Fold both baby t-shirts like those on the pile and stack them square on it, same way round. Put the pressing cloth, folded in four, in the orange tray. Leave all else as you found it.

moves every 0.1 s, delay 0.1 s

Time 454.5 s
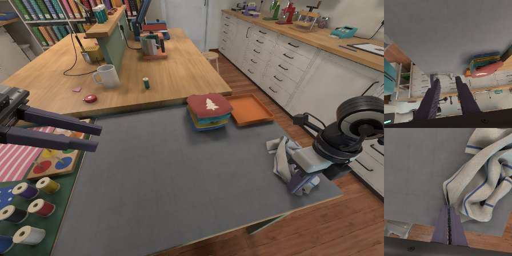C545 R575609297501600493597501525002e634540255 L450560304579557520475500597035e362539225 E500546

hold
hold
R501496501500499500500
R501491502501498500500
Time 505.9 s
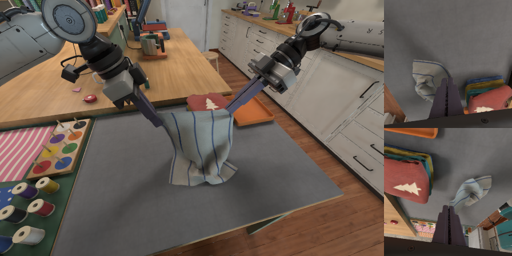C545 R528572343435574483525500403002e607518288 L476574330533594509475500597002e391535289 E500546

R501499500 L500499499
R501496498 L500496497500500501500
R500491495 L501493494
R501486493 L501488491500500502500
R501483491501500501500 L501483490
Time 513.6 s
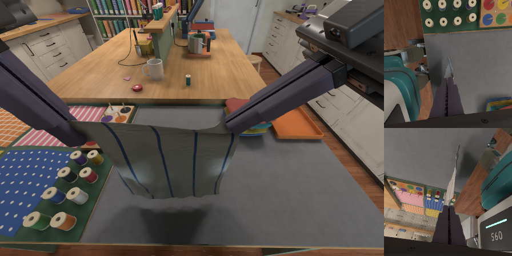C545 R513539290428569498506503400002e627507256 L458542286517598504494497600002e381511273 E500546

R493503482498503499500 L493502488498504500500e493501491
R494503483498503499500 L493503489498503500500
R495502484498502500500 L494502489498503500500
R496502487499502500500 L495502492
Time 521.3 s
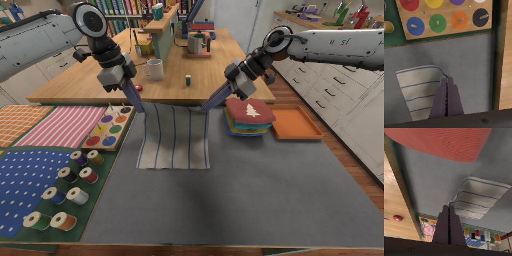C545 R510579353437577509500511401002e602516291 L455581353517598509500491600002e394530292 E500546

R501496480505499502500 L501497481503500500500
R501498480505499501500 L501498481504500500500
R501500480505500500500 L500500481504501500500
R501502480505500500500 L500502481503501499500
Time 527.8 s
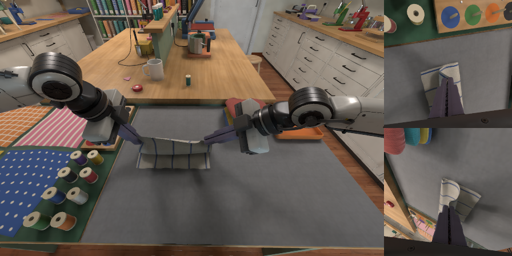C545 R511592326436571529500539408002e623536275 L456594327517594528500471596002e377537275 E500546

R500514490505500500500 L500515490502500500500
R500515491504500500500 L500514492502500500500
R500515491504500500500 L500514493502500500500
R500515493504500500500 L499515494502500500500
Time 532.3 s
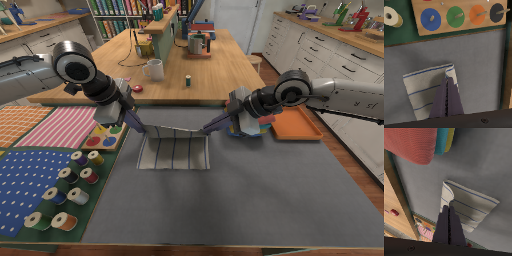C545 R511592338439574528499535406002e618535281 L456593339518595526500474597002e381537280 E500546

R501513486504499501500 L500513487503500500500
R500513486504499501500 L500513487503500500500
R500512486504500501500 L500512486
R500512485504500501500 L500511486502500500500
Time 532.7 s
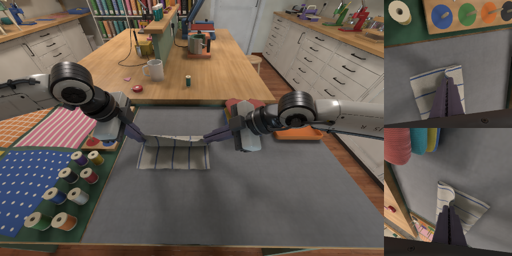C545 R511597332438571532500541409002e621538278 L456599333518594530500470595002e378540276 E500546

R500512486504499501500 L500512487
R500512486504499501500 L500511487502500500500
R500511487503500500500 L499511488
R500510488503500500500 L500510488502501500500
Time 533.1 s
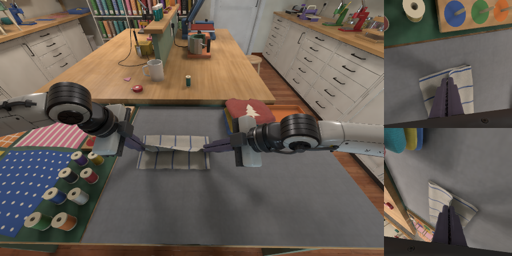C545 R511602325436568536500546411002e623543274 L456604328518593532499467594002e376542273 E500546

R500508491 L500508491
R500506494501500500500 L500506493
R500503497501500500500 L500503497
L500501499
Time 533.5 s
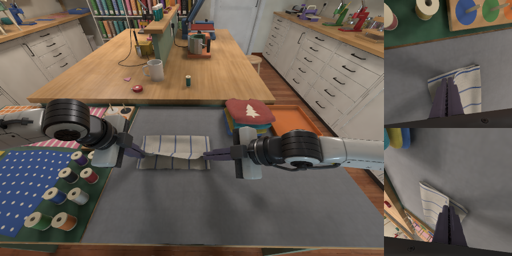C545 R511606322436567537500548412002e624546272 L456607324518592534500466594002e375543271 E500546

hold
hold
R501501499e501505498 L500500499501499500500
R501501498500499500500e502507496 L499501497e500497500
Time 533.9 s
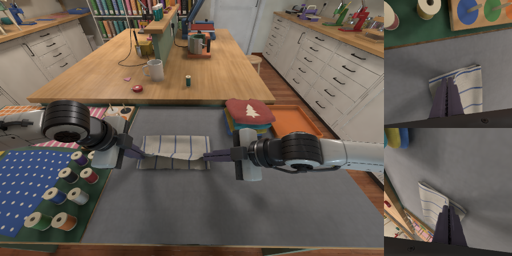C545 R511605322436567538500549413002e624546272 L456607324518592534500466594002e375543271 E500546

R500501497e502507496 L499500496e499496499
R500501497e500505498 L499500496
R500502496e501503498 L499501496
R500501496e502504497 L500501496
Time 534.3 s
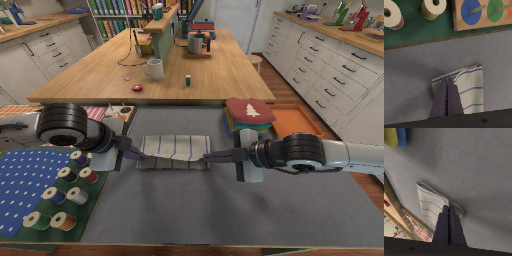C545 R511605320436567537501549413002e625548271 L456607322518592534499465594002e374542270 E500546

R500500496 L500501495500500501500
R500501496 L500501495
R500501497e501506497 L500501496
R500501497e502507496 L499501497
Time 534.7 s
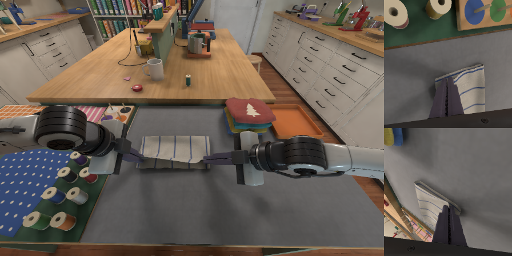C545 R511605318436567537501549413002e625550270 L456607320517592534500465594002e374542270 E500546

hold
L500500499
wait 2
R501498500500500500510 L500499500500500500510
R501497500500500500516 L500498500500500500515
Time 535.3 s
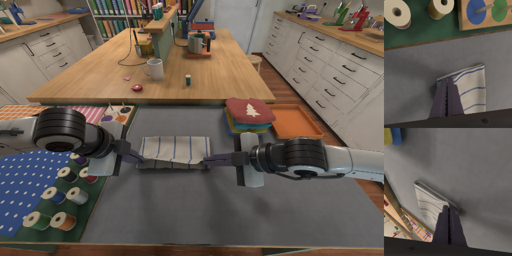C545 R511606318436567537501548413002e625550269 L456607319517592534500465594002e374542270 E500546

R500497500 L500498501
R499497500500500500514 L500498501500500500514
R499497500 L500498500
R500497500 L500498500
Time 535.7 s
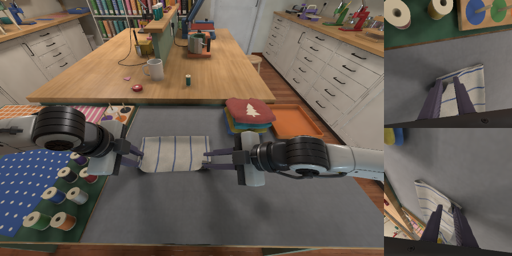C545 R511604318436567537501548413026e625550269 L456606320517593534500466594026e374542270 E500546

hold
hold
hold
R501500496498500500500 L500500497499500499500
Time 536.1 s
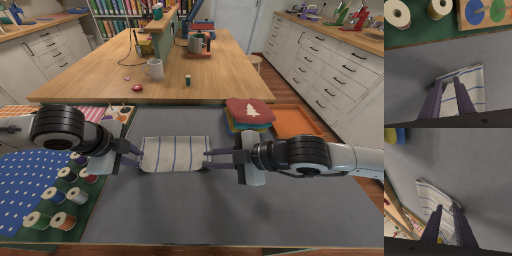C545 R511604318436567537501548413026e625550269 L456606320517592534500465594026e374541270 E500546

R503500491496500500500 L500500492497500499500
R504500488495500499500 L499499488496501500500
R504500487494500498500 L498499487495501500500
R504499486492499498500 L498499486493500500500
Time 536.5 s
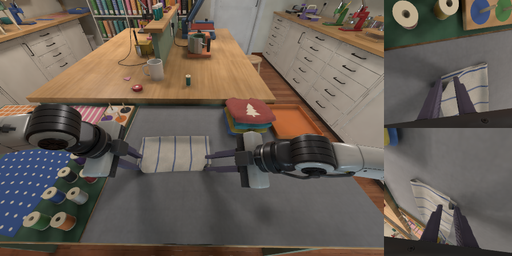C545 R513604313437571532501542409026e626548268 L455606315518594529500471596026e373541269 E500546

R505498486491499498500 L499498486492500500500
R504495490494498496500 L500497490493501501500
R503493494498496493500 L501496494494503501500
R502489496500495492500 L501493497496505501500
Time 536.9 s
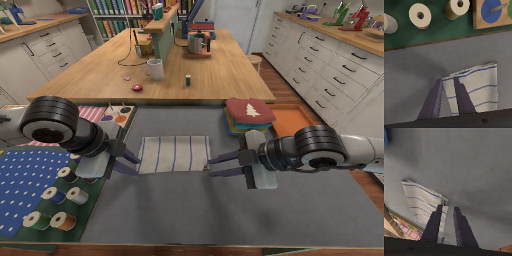C545 R515602309441577524507534406026e626545270 L455604311517597518502481598026e374540270 E500546

R502486497501495491500 L501490498497506502500
R502486498501495491500e493485514 L501488499497507503500
R502488499502495492500 L501488499497507503500
R502490500503494493500 L501488499498507502500
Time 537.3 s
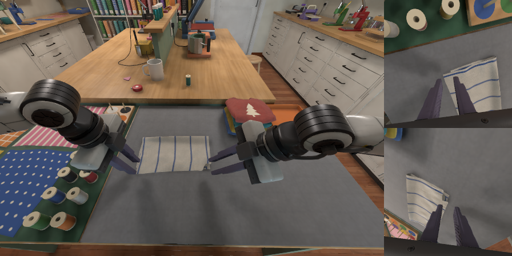C545 R516596308449584521518534408026e623539275 L456599310515598512513486598026e376538273 E500546

R501490499503493493500 L502488499498507502500
R501491500503493494500 L502489500499507502500
R501492500503493494500 L503490501499508502500
R501492500503493494500 L504490502499508502500e506493508
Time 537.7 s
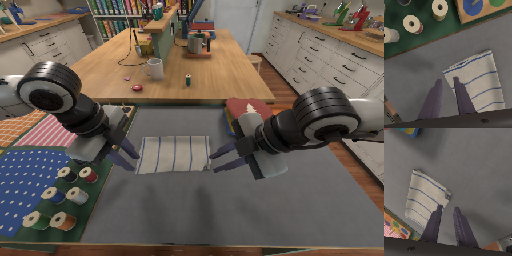C545 R516592308456587520531536412026e620536279 L456594310513599508524488596026e378535276 E500546

R500492500504493494500 L505490504499507501500e507491508
R500493500504493494500 L506491506499507501500
R500493500503493494500 L506491507499508502500
R501493501503493494500 L507491508499508502500
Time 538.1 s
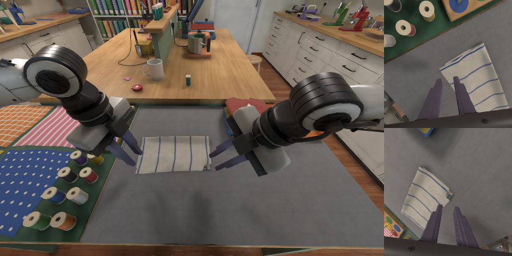C545 R516588308462590520544537418026e616532282 L459590312512599505535491593026e382532280 E500546

R500494500503493494500 L508491509499507502500
R500495500503493493500 L509491510499507501500
R500496501504493493500 L510491512500508501500
R499496501504493494500 L510492512500508502500
